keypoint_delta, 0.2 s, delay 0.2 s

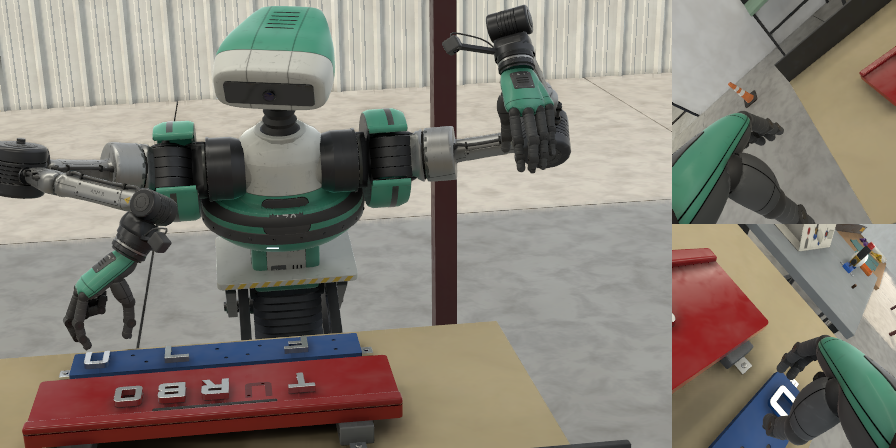R -399 729 1608, 2 100 -2, -92 1 -40, 50, tips 15 14 124, 24 80 125, 6 79 125, -10 40 66, -21 39 59. L 274 479 1710, 0 100 0, -11 0 99, 96, tips 15 12 123, 21 -106 124, 4 -106 125, -13 -107 122, -28 -104 102. Base. Camera 811, -1 32 95, 100 4 0

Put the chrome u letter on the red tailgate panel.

R476524528498500483496500523t500500500i500500500m500500500r500500500l500500500 L500500500
